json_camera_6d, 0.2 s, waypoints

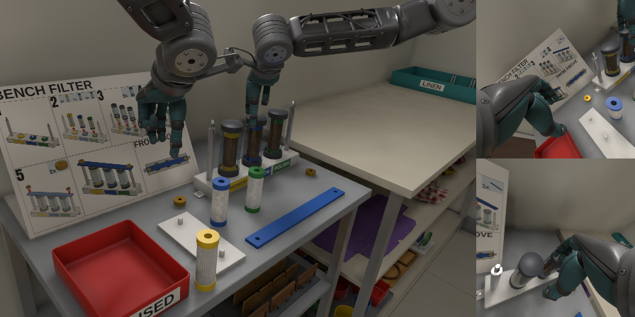R 34 -105 881, -9 89 45, 1 -45 89, 70, tips 15 4 124, 23 89 125, 6 89 125, -10 40 66. L -130 -29 652, -8 90 44, 57 40 -72, 53, tips 15 -13 124, 23 -81 125, 6 -81 125, -10 -40 66. Base. Camera 487, 9 -90 -44
{"right": {"position": [0.034, -0.105, 0.881], "rotation": [-0.996, -0.084, -0.034, 0.007, -0.451, 0.893], "gripper": 0.070, "thumb": [0.015, 0.004, 0.124], "index": [0.023, 0.089, 0.125], "middle": [0.006, 0.089, 0.125], "ring": [-0.010, 0.040, 0.066]}, "left": {"position": [-0.130, -0.029, 0.652], "rotation": [0.817, -0.193, 0.543, 0.571, 0.401, -0.716], "gripper": 0.053, "thumb": [0.015, -0.013, 0.124], "index": [0.023, -0.081, 0.125], "middle": [0.006, -0.081, 0.125], "ring": [-0.010, -0.040, 0.066]}, "base": [0.000, 0.000, 0.000]}

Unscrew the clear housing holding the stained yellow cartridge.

{"right": {"position": [-0.006, -0.103, 0.883], "rotation": [-0.991, -0.126, 0.052, 0.103, -0.441, 0.891], "gripper": 0.070, "thumb": [0.015, 0.004, 0.124], "index": [0.023, 0.090, 0.125], "middle": [0.006, 0.090, 0.125], "ring": [-0.010, 0.040, 0.066]}, "left": {"position": [-0.130, -0.028, 0.652], "rotation": [0.817, -0.193, 0.543, 0.571, 0.402, -0.716], "gripper": 0.054, "thumb": [0.015, -0.012, 0.124], "index": [0.023, -0.081, 0.125], "middle": [0.006, -0.081, 0.126], "ring": [-0.010, -0.040, 0.067]}, "base": [0.000, 0.000, 0.000]}
